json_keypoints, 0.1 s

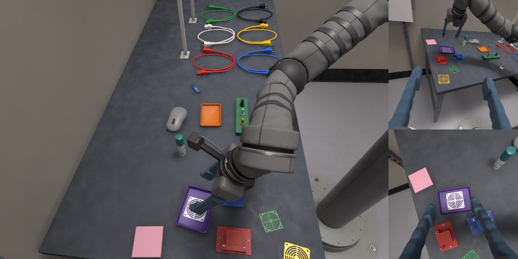R 674 -93 925, 34 -29 -90, -66 -75 -1, 72. L 401 249 1019, 51 -76 -40, -82 -57 5, 124. Camera 751 122 1451, -20 -59 -78, -91 41 -7
{"right": {"points": [633.9, -58.5, 1032.5, 704.7, -58.9, 925.3, 643.9, -127.7, 924.7]}, "left": {"points": [339.4, 340.7, 1066.4, 341.5, 207.8, 1022.3, 459.6, 290.0, 1015.6]}}

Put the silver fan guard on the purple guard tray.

{"right": {"points": [632.1, -55.8, 1041.8, 702.0, -56.3, 934.0, 641.1, -125.0, 933.9]}}
